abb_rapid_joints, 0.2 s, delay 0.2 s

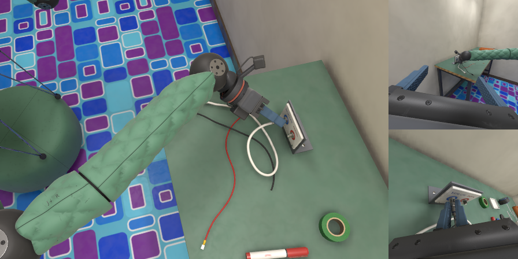R joints 73 61 -79 95 -160 74 28, 938 -581 62, 67 -57 -47, -5 -67 74, 11. L joints 30 9 -19 136 -133 70 -15, 646 -32 252, 55 -83 -7, -82 -52 -22, 110. Torso joints 526. Base. Camera 651 -825 731, 12 39 -91, 95 -30 0
T_ROB_R: MoveAbsJ [73.3,61.4,-78.8,94.9,-160.4,73.6,27.8], vmax, fine, tool0;
T_ROB_R: g_MoveTo 10.6;
T_ROB_L: MoveAbsJ [29.7,8.9,-18.6,135.7,-132.8,69.5,-14.6], vmax, fine, tool0;
T_ROB_L: g_MoveTo 110.0;
Set_torso [526.5];
Set_base [0.0,0.0,0.0];

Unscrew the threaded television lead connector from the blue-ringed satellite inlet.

T_ROB_R: MoveAbsJ [73.2,61.6,-77.9,94.7,-157.6,72.7,28.0], vmax, fine, tool0;
T_ROB_R: g_MoveTo 25.6;
T_ROB_L: MoveAbsJ [29.6,8.9,-18.6,135.6,-132.8,69.5,-14.7], vmax, fine, tool0;
Set_base [0.0,0.1,0.0];
